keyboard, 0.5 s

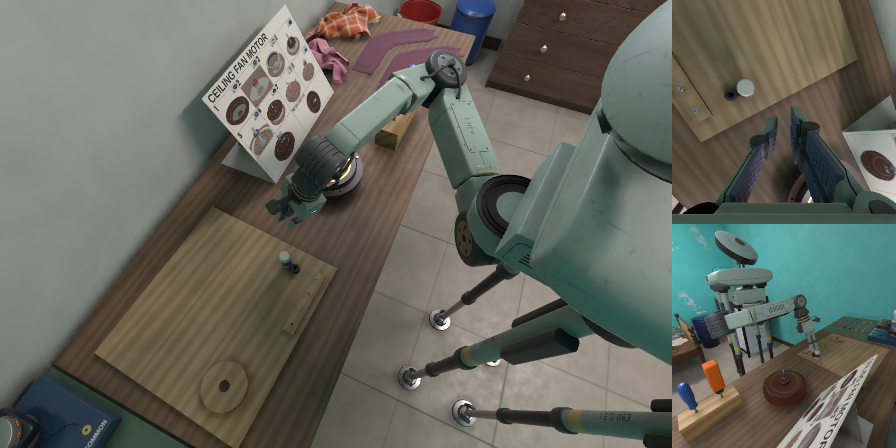R -114 697 386, -34 94 5, -55 -25 80, 16. Base. Camera 1602, -1 88 47, 100 1 0

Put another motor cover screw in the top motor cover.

> d15 f26 s106 k4 q18 l8
